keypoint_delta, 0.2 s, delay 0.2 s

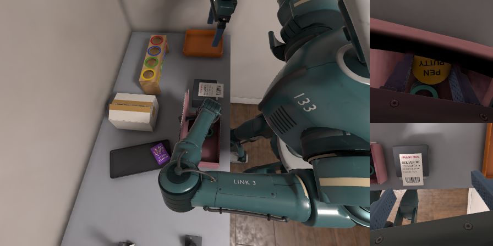R 79 437 563, -17 98 -1, -7 0 100, 110. L 16 725 297, -21 98 3, 11 -1 99, 50. Base. Camera 756, -4 91 42, 100 5 0

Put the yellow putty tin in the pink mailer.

R500500500 L499510500501501513499501487 B500500500
